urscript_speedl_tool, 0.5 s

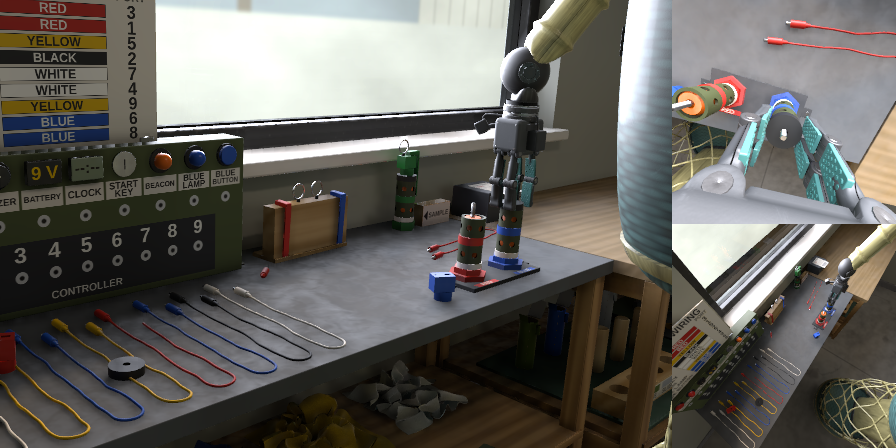R 342 282 1379, 0 100 0, 73 0 68, 42. Base. Camera 423, 1 24 97, 100 -5 0

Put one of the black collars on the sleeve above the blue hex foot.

speedl(in_tool([0.000, 0.001, 0.000, 0.00, 0.00, 0.00]), a=5)
rq_move(75)
set_base([0.000, 0.000, 0.000])
